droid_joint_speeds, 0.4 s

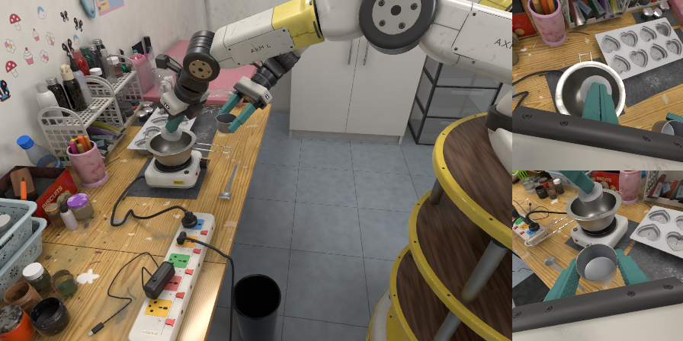R joints 29 60 9 79 68 40 48, 802 -232 122, 58 59 -55, 74 -67 5, 58. L joints -26 75 -32 42 46 37 144, 914 -115 170, 52 -30 -80, -49 -87 0, 0. Camera 565 594 590, 14 -78 -60, -99 -16 -3

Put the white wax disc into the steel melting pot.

[0.00, 0.00, 0.00, 0.00, 0.00, 0.00, 0.00, 0.51, 0.06, 0.31, -0.11, -0.33, -0.06, 0.05, 0.31, 1.00]
